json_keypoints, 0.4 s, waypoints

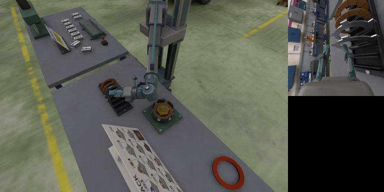R 745 492 122, 60 -72 -35, -50 0 -87, 37. Base. Camera 862 976 735, -33 -49 -81, -82 58 -2
{"arm": {"points": [672.5, 578.3, 163.4, 758.7, 491.8, 146.2, 730.5, 492.0, 97.2]}, "base": [0.0, 0.0, 0.000]}

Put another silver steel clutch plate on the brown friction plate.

{"arm": {"points": [681.2, 567.1, 158.4, 767.4, 480.7, 141.2, 739.1, 480.8, 92.1]}, "base": [0.0, -0.1, 0.000]}
